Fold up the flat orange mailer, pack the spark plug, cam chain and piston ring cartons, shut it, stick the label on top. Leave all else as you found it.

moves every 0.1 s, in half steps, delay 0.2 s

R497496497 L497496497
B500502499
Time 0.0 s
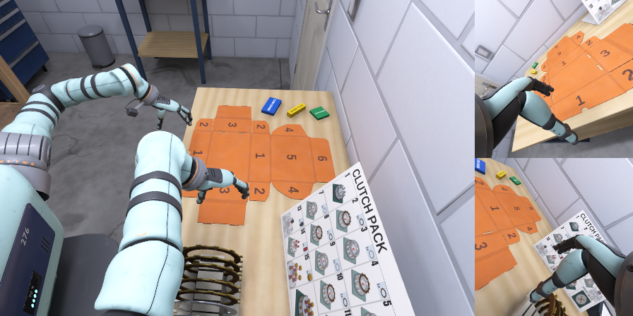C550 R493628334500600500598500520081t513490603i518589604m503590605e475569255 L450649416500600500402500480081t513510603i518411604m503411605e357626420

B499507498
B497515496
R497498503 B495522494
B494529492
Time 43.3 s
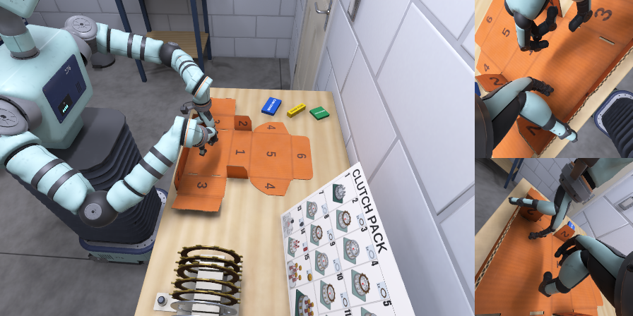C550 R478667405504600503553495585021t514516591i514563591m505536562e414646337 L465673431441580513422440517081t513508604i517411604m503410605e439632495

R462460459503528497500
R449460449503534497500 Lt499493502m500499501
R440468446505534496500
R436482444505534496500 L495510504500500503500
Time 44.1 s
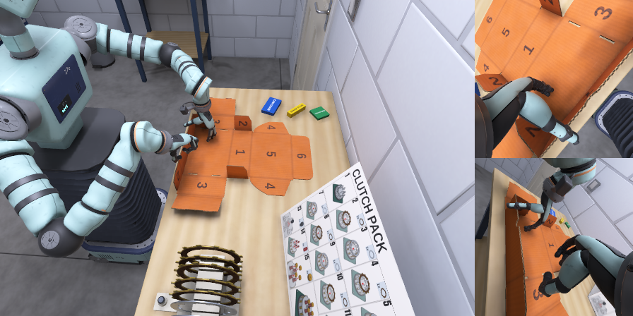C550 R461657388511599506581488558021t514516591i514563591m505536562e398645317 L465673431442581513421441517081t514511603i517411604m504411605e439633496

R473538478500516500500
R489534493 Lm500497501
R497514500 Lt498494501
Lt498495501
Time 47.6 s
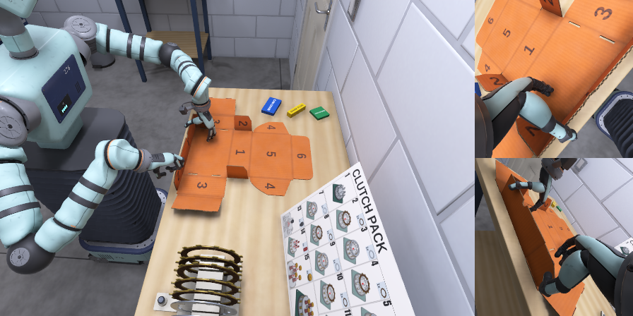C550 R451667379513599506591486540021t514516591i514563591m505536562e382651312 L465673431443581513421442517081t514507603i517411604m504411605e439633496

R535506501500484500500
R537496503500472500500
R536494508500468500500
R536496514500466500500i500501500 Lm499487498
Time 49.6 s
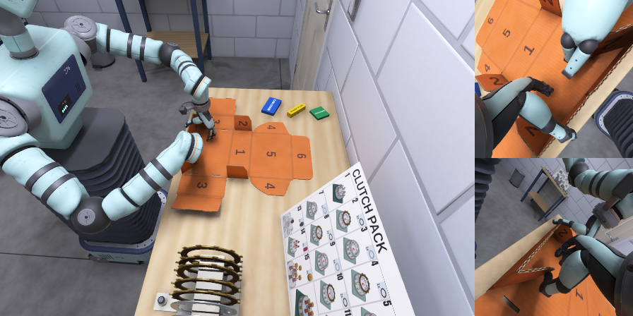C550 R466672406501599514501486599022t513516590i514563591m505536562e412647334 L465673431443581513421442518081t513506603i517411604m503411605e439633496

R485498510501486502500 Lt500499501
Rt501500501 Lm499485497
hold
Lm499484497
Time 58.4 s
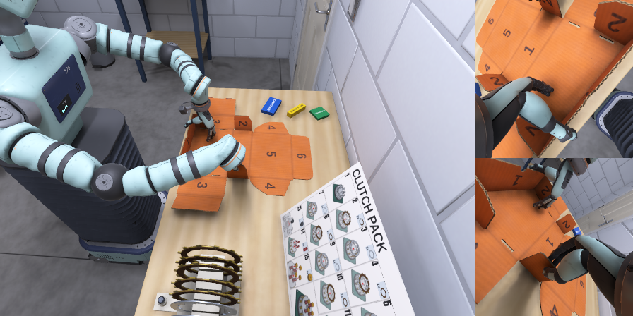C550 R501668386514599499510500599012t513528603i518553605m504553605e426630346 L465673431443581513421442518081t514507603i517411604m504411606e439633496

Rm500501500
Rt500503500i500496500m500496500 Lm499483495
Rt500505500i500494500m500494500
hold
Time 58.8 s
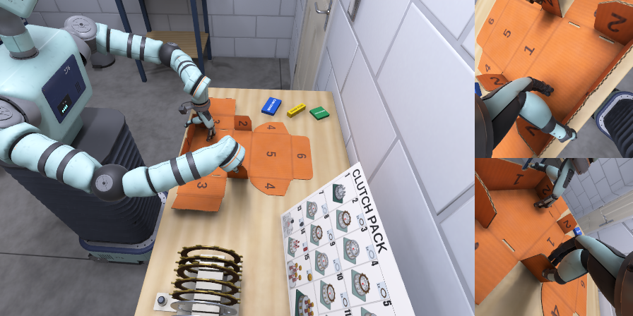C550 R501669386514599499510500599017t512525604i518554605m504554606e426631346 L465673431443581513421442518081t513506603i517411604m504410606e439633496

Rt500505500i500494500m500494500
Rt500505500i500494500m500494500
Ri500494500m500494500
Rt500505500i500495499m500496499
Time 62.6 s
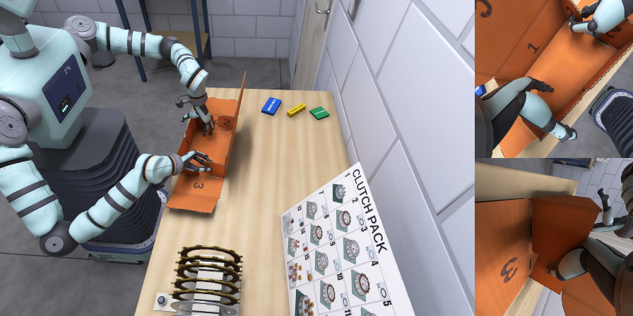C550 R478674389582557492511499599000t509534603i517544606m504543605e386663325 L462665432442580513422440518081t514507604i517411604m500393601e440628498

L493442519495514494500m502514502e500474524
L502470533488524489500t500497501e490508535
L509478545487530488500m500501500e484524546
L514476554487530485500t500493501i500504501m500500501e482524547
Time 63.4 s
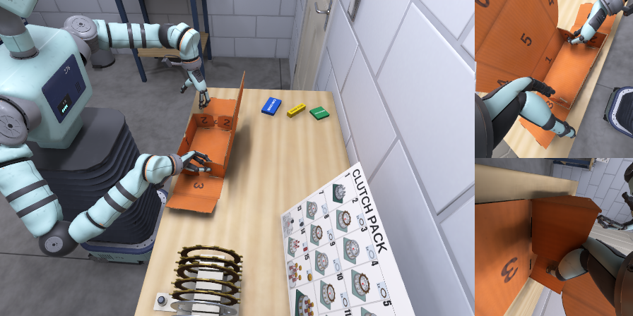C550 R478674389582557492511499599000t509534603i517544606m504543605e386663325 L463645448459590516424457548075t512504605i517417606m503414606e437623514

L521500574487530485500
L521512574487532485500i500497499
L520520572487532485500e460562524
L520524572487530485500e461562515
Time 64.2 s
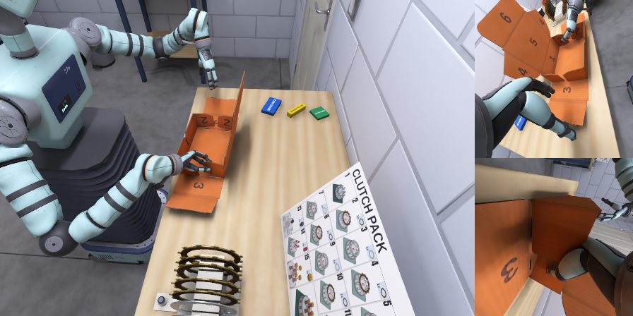C550 R478674389582557492511499599000t509534603i517544606m504543605e386663325 L473649480487599508448487585077t512505605i517416606m503416605e421643529

L512534561490524488500e476530497
L510532555495518491500e483520499
L507524544e489510502
L505516533502502499500
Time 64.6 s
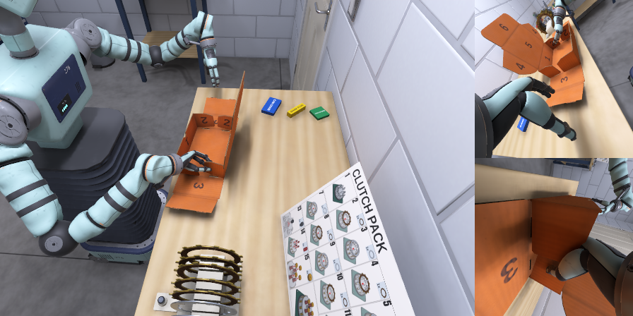C550 R478674389582557492511500599000t509534603i517544606m504543605e386663325 L477658494499600500465500594077t512506605i517416606m503416605e414653529

L503508516
L500502503
hold
hold
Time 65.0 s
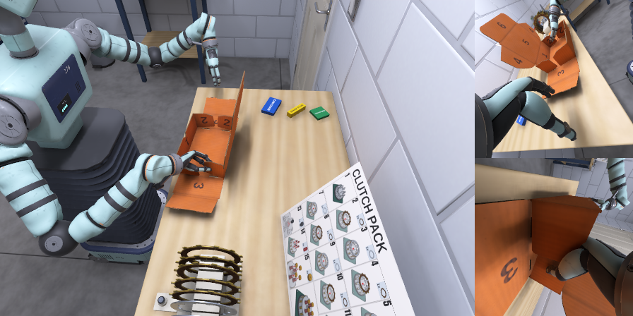C550 R478674389582557492511500599000t509534603i517544606m504543605e386663325 L478661500500600500468500595077t512506605i517416606m503416605e412654530

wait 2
R502512496500504503500
R502514493500508506500
R502514493501510507500
R502514493501508507500
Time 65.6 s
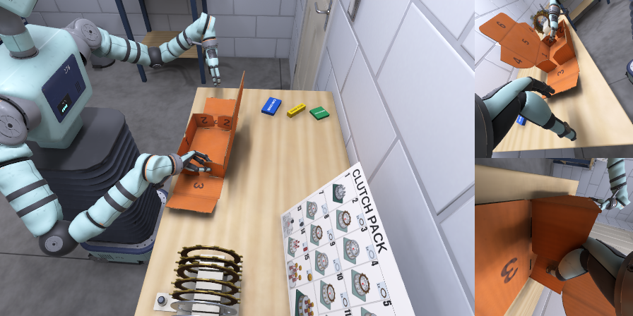C550 R478674389581558491512499599000t509534603i517544606m504543605e386663325 L478661500500600500468500595077t512506605i517416606m503416605e412654530

hold
R503512495500502503500
hold
R505512496498502501500
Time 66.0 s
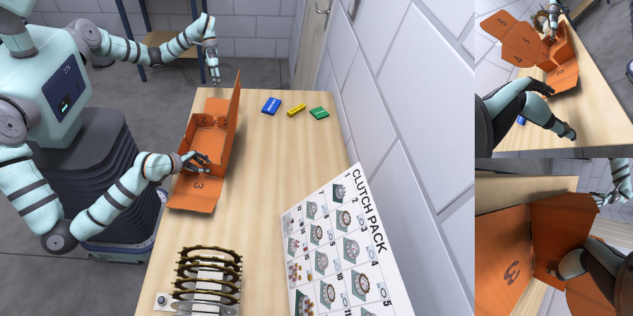C550 R477674388579561487517499599000t509534603i517544606m504544605e386664327 L478661500500600500468500595077t512506605i517416606m503416605e412654530

hold
hold
R503512495500500503500t506525488i498480490m501489495 L516506494500504500500
R503512495500500506500t507529485i498478488m501488494 L531520490500506500500
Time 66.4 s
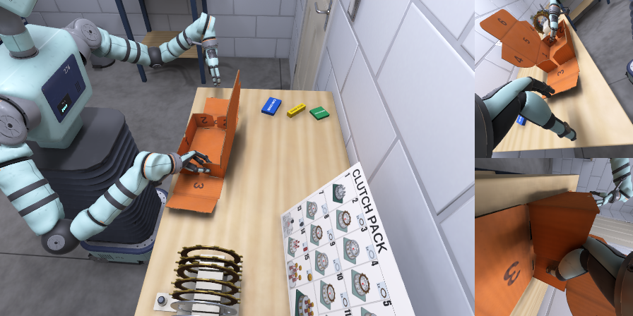C550 R477674388578561487517499598000t509534603i517544606m504544605e386664327 L478661500500600500468500595077t512506605i517416606m503416605e412654530

R503512497500500506500t507529484 L525546486500506500500
R503512497 L511568488500506500500e497534460
R502512496500500503500 L503568492502506499500e492536462
L501556492502504499500e491528471
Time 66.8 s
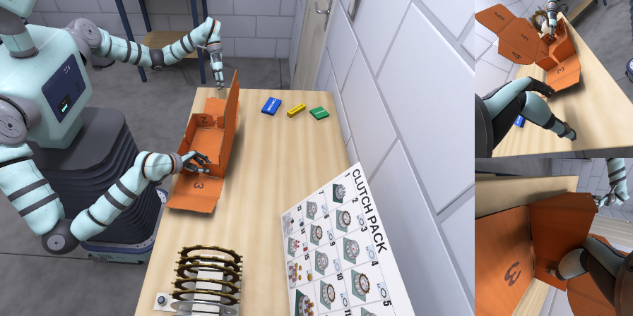C550 R477675388577563487517499599000t509535603i518544606m502543605e386664327 L482667498500600500471500596077t512506605i517416606m503416605e414655526

R505510496 L497528479
R505510496 L494502468
L494484471
L496476477
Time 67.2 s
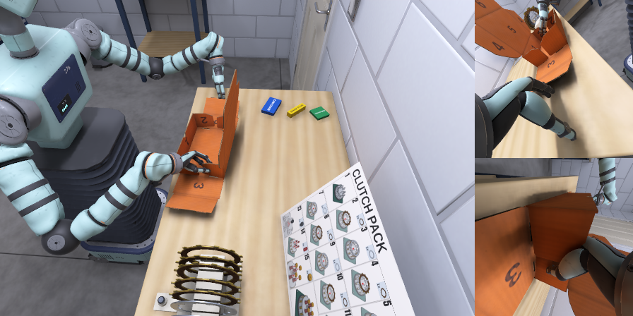C550 R477675388577563488517499599000t509534603i518544606m501543605e387664326 L482679496500600500474500597077t512506605i517416606m503416605e412662519

L497474479m501497499
L496476474500502500500m501497499
L495480460499508496500m501497499
Rt507530484i498478488m503488493 L493484443499516490500m501497500e508510472
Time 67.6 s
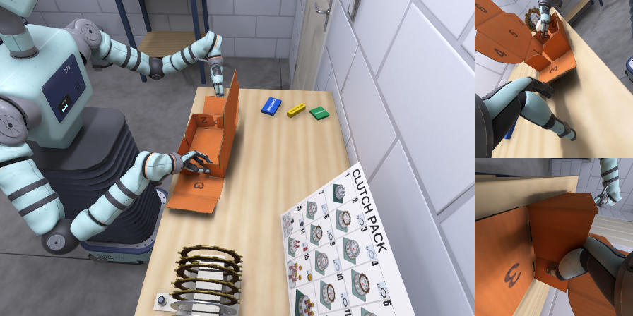C550 R477675388577563488517499599000t509534603i518544606m501543605e387664327 L481675491500600500474500596076t512506605i517416606m503417606e413661519

L495474439500520487500e511508470
L496460443498520486500
L496452446500520484500
L494450444501522486500
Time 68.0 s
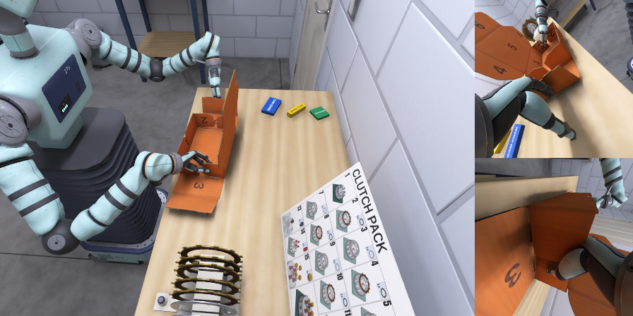C550 R477675388577563488517499599000t509535603i517544606m504543605e387664326 L480670480507600499483502599078t512506605i517416606m503414605e415662515

L495458439497524487500
L496468427488524486500t500499500i501498499m500501500e518500456
L495484417484526487500t500494501i501501500m499502500e509514440
L494500416482526489500t501485502i500506501m499506500e502518435
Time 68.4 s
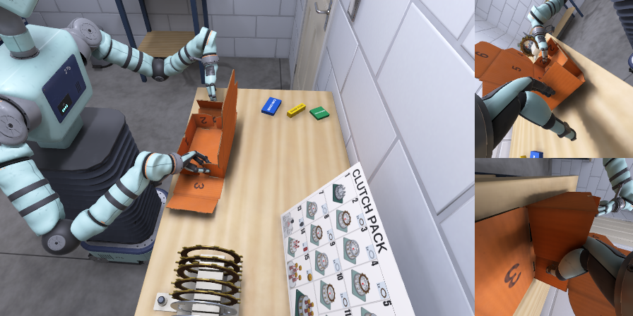C550 R477675388577563488517499599000t509535603i517544606m505543605e387664326 L480660468517598496500504600076t512506605i517419606m504414605e419659512

L493514421478522493500t501474501i500514501m500510500e492522436
L495524433476518497500t501473499i500516500m500510500e486524441
R503510497500500506500 L497526453479512500500t501476497i500516499m500509500
R504508499501500510500 L499524472483506502500t501482494i500516497m500512499e489514481
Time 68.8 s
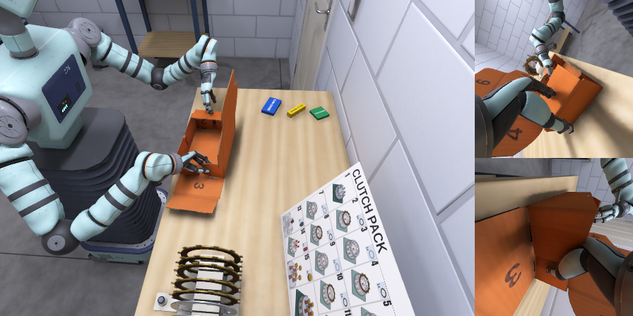C550 R477675388577563488517499599000t509535603i517544606m505543605e387664327 L479659450523595478519518597058t513493606i517424607m503420605e420662499

R506506498499500511500 L498516483491502502500t499517499i501493499m500503500e492508499
R504504499499500511500 L497514487t499513499i501497499m500507500e494504502
R503504497m499489494 L497514487t500519499i502489499m500499500e496504498
L498510491504498499500t500507500i502495499m500501500
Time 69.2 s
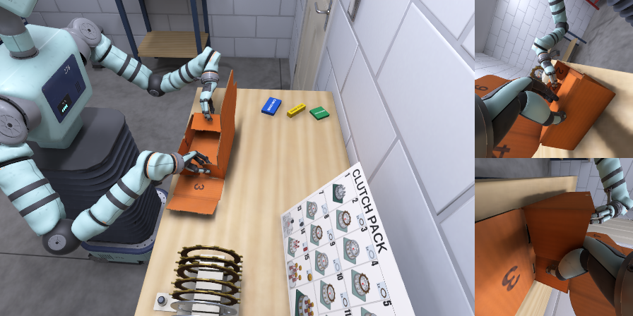C550 R477675388574567488517499599000t510534603i517544606m505543605e388662326 L478663442521591465525530592030t513477604i517439605m504432605e417665494

L498510494507498496500t500504500i501493499m500496500
L497510497510496494500i500499500m500500501e497502505
L496514498515494493500t500495500i499505501m500502500
L497518500518494493500t501493500i499508501m500504500
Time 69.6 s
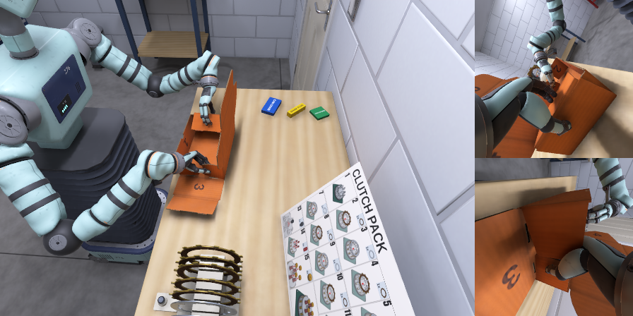C550 R477675388572568488517499599000t510534603i518544606m507543605e389662326 L477666440522592468525527593050t513493604i518428604m504432605e417666493

L497520503518494493500t501493500i500508500m500504499
L500518506516494491500t500494500i500506500m500504500
L499518508513496491500t500495500i500505500m500504500
L499520511513496491500
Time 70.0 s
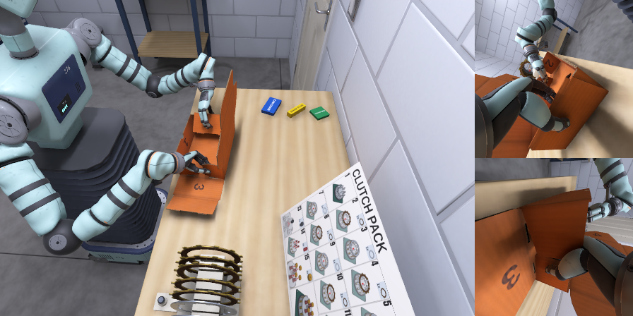C550 R477675388572568488517499599000t510534603i518544606m507543605e389661326 L477669440528594480522514597041t513488604i518433605m503434605e415667494

L500524513513494491500
L502528514514494488500
L504532517511496491500
L507536523506498492500
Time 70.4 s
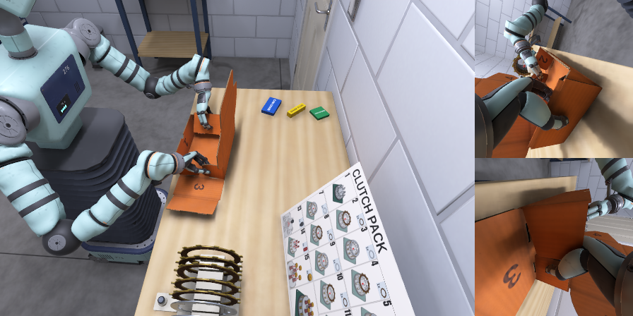C550 R477675387572568488517499599000t510534603i518544606m507543605e389661326 L476671441536593488519505598039t513484604i516431605m502434605e413669494

L508538525506500492500
L510538523508500493500
L517536520
L523534517
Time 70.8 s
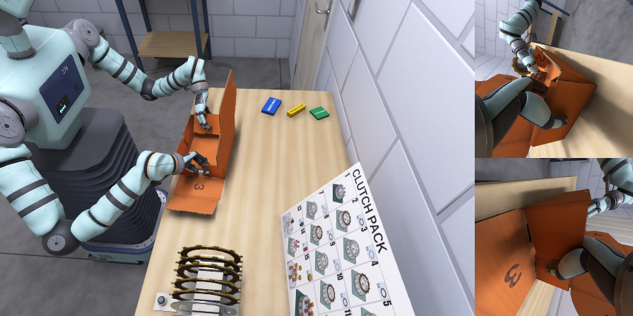C550 R477675387572568488517499599000t510534603i518544606m507543605e389661326 L476672442544589488518504598043t513483604i515426605m501429605e409671495

Rt506531482i498480489m497488493
hold
Lm501509499
R504500502500500500500 L504500502500500500500
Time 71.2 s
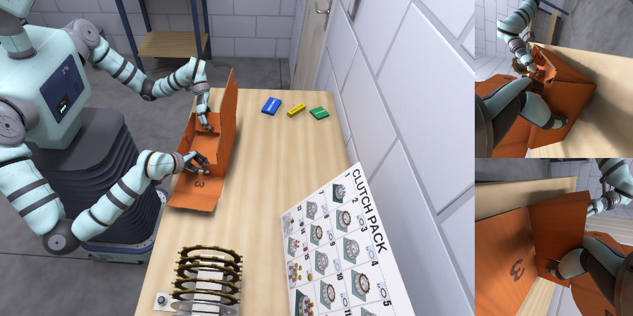C550 R477675388572568488517499599000t510534604i518543605m507543605e390661326 L478673443545589488519504598044t513484604i515426605m502429606e409672495

hold
Lt500496499
Li501508500m501504500
hold
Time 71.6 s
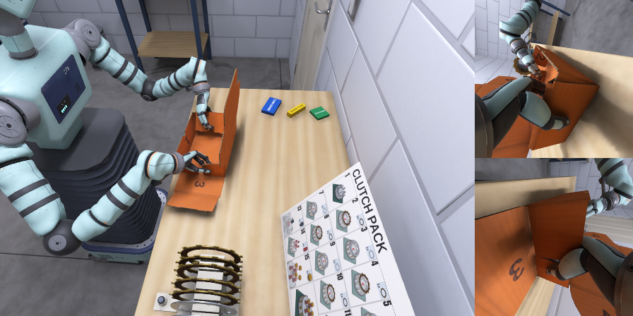C550 R477675388573568489517499599000t509534603i518543605m504544605e389662326 L478673443545588486519506598043t513486605i517430605m503433605e409672495

hold
hold
R502508499498500504500 L508518512508498501500
R502512496497500505500 L511528516514496501500
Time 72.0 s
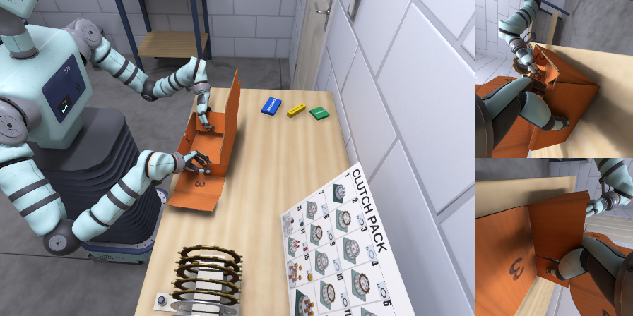C550 R477675388573568489517499599000t509534603i518543605m504544605e389662326 L478673443545588487519505598042t514487604i517430605m503433606e409672495

L511528516
Lt500497500i501510500m501507499
L512530514507498502500t500498500
L512534514
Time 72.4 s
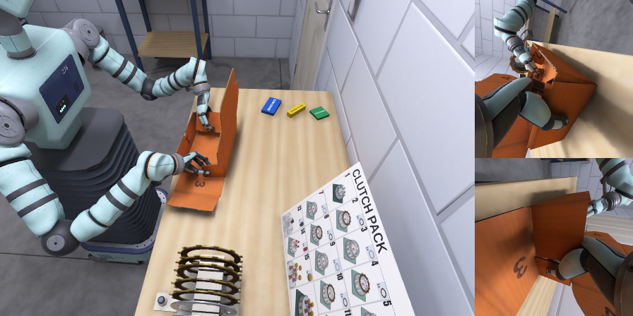C550 R477675387572569488517500599000t509534603i518543605m504544605e389661326 L478673443545589490518502598043t513484604i516428605m503430605e410671495

R504508502 L512536514
L512536514m501508500e497502508
Rt509531482i498481490m500488494
hold
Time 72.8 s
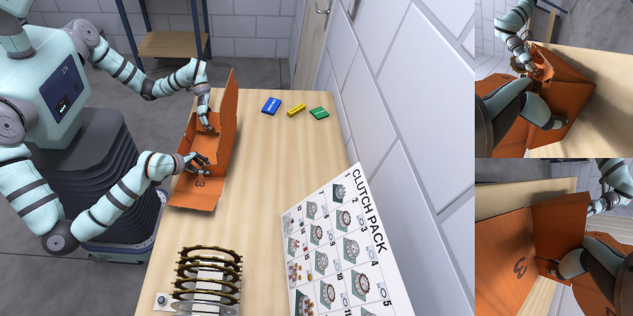C550 R477675387572569488517500599000t508534603i518543605m504544605e390661326 L478674443545589489518503598044t513485604i516427605m502430605e409672495

L512532514
hold
R506508500498502501500m503489495
hold
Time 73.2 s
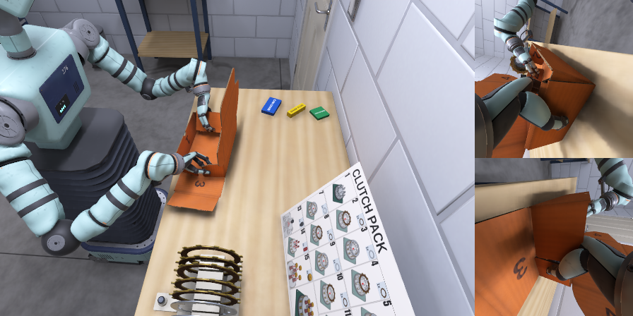C550 R477675387571569488516500599000t508534603i518543605m501544605e390661326 L478675443545588489518503598044t513485604i515427605m502429605e409671496

Rm501488494
Rm498486492
hold
L511536516507500502500
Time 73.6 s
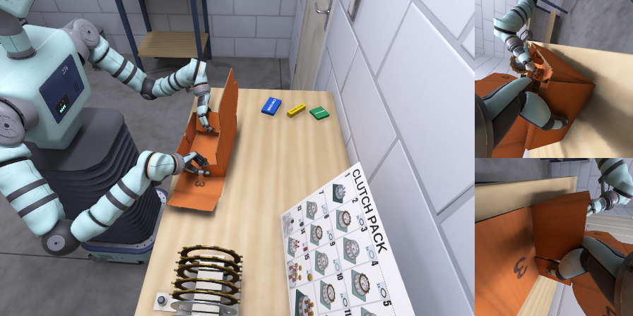C550 R477675387571569488517500599000t509534603i518543605m508544605e390661326 L478675443545588489518503598045t513485604i515427605m502429605e409671496

Ri498482490m500487493 L511542516503500503500
L511546516503500503500
L511544516504502505500
L510534512t501496500
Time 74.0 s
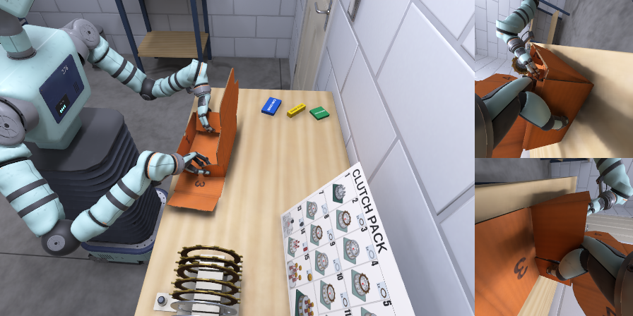C550 R477675387571569488517500599000t508534603i518543605m503544605e390661326 L478676443545588485519507598047t513485604i515424604m501427605e408672496

L508522509t501495500i500513500
L505522509t501494500m500509499
Rt510532481i498482491 L507524508t501493499i501514499
Lt501492499m500509499
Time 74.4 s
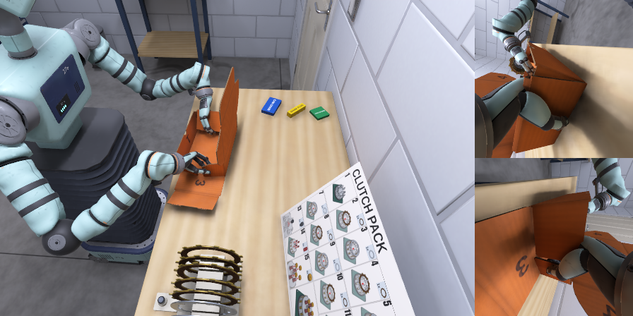C550 R477675387571569488517500599000t508534603i518543605m504545606e390661326 L479679444543589486520506598043t512485604i517427605m503431606e408672496

hold
Lt501493499
hold
hold
L507526508
L507528508
L507530508
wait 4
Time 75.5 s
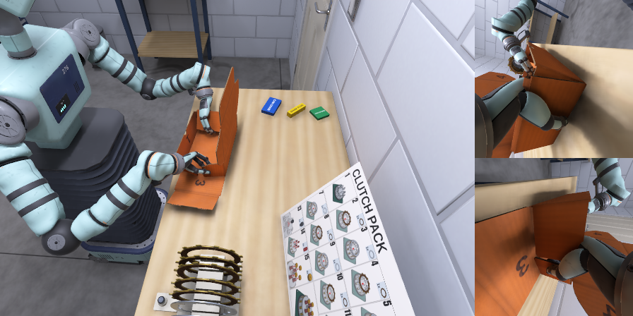C550 R477675387571569488517500599000t508534603i518543605m504545606e390661326 L479680444542590487520505598041t511484604i517428604m503432606e409672497

L507516508503498495500
L508504506506496495500
L507494505509496495500
R504506499 L505486503510494494500
L503488503
Rt511532481i498482491 L500494503506496498500
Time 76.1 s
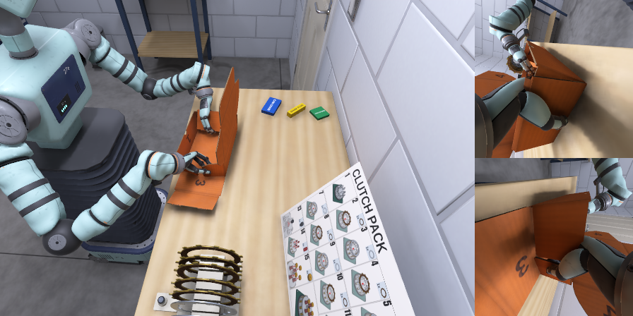C550 R477675388571569488517500599000t508534603i518543605m504545605e389661326 L479679445543590489519503598041t512483604i517427604m504431606e409672497

hold
hold
hold
R504506507498502501500 L501508504
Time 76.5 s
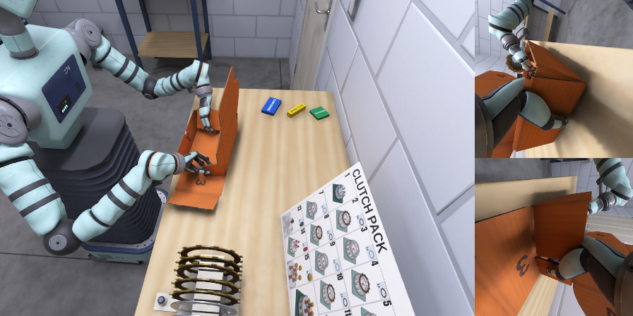C550 R477675387571569488517500599000t509534603i518543606m504545605e389661326 L480677445544590491518501598042t512483604i518427604m504431606e410671497

R504504517 L501512504t501496500i500510501m500506499
R505504515498502501500 L503510503t500499500i500504501m500502500
Lt500501500i501500500m500499500
L501504502t500501500i500501500
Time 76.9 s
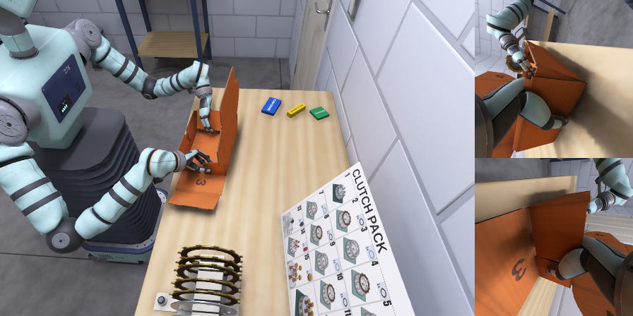C550 R478675390571569487518500598000t510534603i518544606m504544605e390661327 L479678445544589490518501598043t513483604i518426605m504430606e409671497

R502506499 Lt500502500i500501500m500499500
Lt500502500i500501500
L499496498i500502500
L499482496502502506500
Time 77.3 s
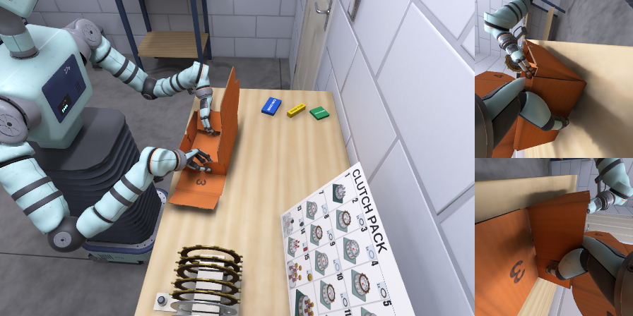C550 R478675390571569487518500598000t510534603i518544606m504544605e391662328 L480679445544589491518501598049t512486604i518422604m504426606e409672497

L500468494498504513500i500507502m499501499e530480498
L500464494493506516500t501495500i500508502m499502499e533474498
L500466494490506519500t501490499i500510501m499503498e533474501
R500506500498500494500 L502470496487506519500t501488499m500503499
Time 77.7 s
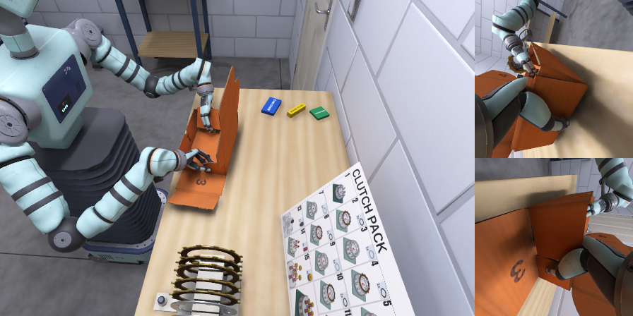C550 R478675390571569487518500598000t510534603i518544606m504544605e391662328 L480675444538592489520503598050t512487604i517423605m504427606e412670497

R500508500495500485500 L502474499485506513500
R500508500496500483500 L499480498488504508500i500507500
R500510500496502483500 L497488500i500506500
R500510500495502488500
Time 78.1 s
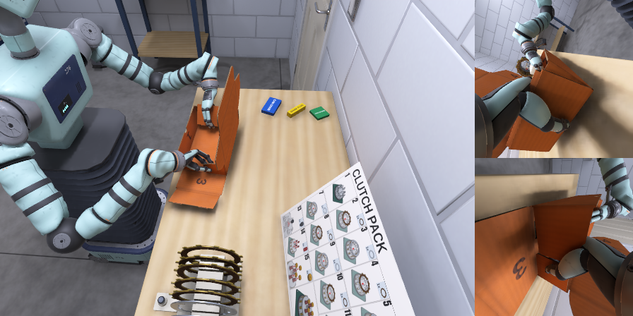C550 R478675390576564486518500598000t511534604i518544606m504543605e389663328 L480670443527594480523513596051t512489604i518426605m504426606e417665498

Rt506530483i498477487
R500512500498500494500
hold
hold
